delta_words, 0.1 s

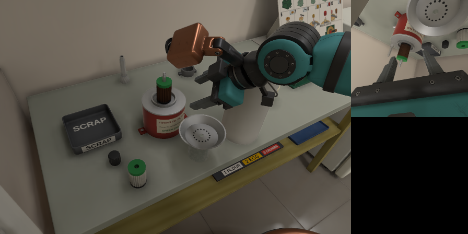R 70 357 450, -56 72 41, -18 38 -91, 61. Camera 541, 3 70 71, 100 -5 0

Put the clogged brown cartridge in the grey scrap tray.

R left 26 up 13 away 27 tipnear 10 cw 14 tipleft 10
